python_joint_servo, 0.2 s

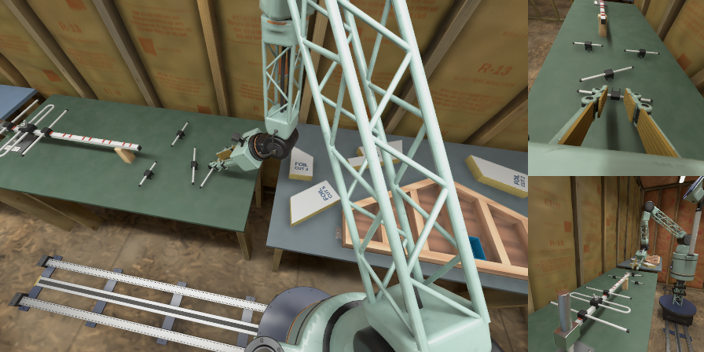R joints -28 52 134 134 53 -6, 555 501 76, 16 73 -66, 98 -21 0, 42. Torso joints 163. Base. Camera 50 223 799, 54 10 -84, 18 -98 0
arm.servo_j([-0.495, 0.911, 2.338, 2.344, 0.917, -0.108])
arm.gripper.move(0.042)
torso.move(0.163)
base.move(0.000, 0.000, 0.000)

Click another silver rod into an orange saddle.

arm.servo_j([-0.500, 0.923, 2.329, 2.351, 0.912, -0.111])
